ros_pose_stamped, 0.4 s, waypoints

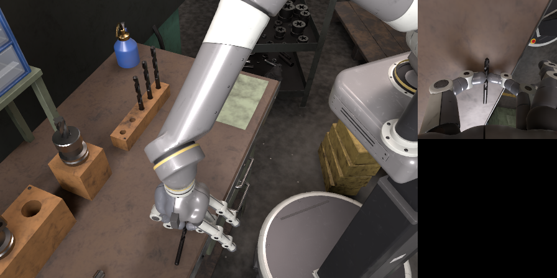R 37 576 866, -2 -2 -100, -53 -85 3, 2, tips 0 -15 158, 30 111 167, 0 10 160, -30 111 167. Camera -320 661 1614, 60 -24 -76, -37 -93 0
pose: {position: {x: 0.0372, y: 0.5758, z: 0.8658}, orientation: {x: 0.961, y: -0.275, z: -0.005, w: 0.012}}
gripper: {position: 0.0018}
thumb: {thumb_x: 0.0000, thumb_y: -0.0155, thumb_z: 0.1578}
index: {index_x: 0.0303, index_y: 0.1105, index_z: 0.1674}
middle: {middle_x: 0.0000, middle_y: 0.0096, middle_z: 0.1600}
ring: {ring_x: -0.0303, ring_y: 0.1105, ring_z: 0.1674}

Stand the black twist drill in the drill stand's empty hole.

pose: {position: {x: 0.0376, y: 0.5760, z: 0.8720}, orientation: {x: 0.961, y: -0.275, z: -0.005, w: 0.012}}
gripper: {position: 0.0000}
thumb: {thumb_x: 0.0000, thumb_y: -0.0084, thumb_z: 0.1539}
index: {index_x: 0.0303, index_y: 0.1030, index_z: 0.1726}
middle: {middle_x: 0.0000, middle_y: -0.0009, middle_z: 0.1546}
ring: {ring_x: -0.0303, ring_y: 0.1030, ring_z: 0.1726}
